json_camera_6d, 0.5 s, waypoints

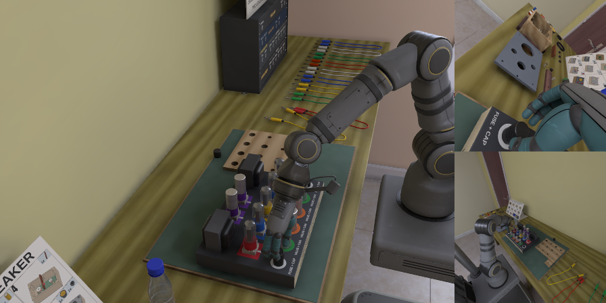R 109 201 922, 6 82 58, -59 50 -64, 28, tips 13 19 104, 18 59 105, 3 59 105. Base. Camera 781, -5 -83 -55
{"arm": {"position": [0.109, 0.201, 0.922], "rotation": [0.807, 0.299, -0.510, -0.588, 0.496, -0.639], "gripper": 0.028, "thumb": [0.013, 0.019, 0.104], "index": [0.018, 0.059, 0.105], "middle": [0.003, 0.059, 0.105]}, "base": [0.000, 0.000, 0.000]}

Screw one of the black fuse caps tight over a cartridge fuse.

{"arm": {"position": [0.109, 0.200, 0.921], "rotation": [0.812, -0.358, 0.461, 0.582, 0.427, -0.692], "gripper": 0.027, "thumb": [0.013, 0.019, 0.105], "index": [0.018, 0.058, 0.105], "middle": [0.003, 0.059, 0.105]}, "base": [0.000, 0.000, 0.000]}
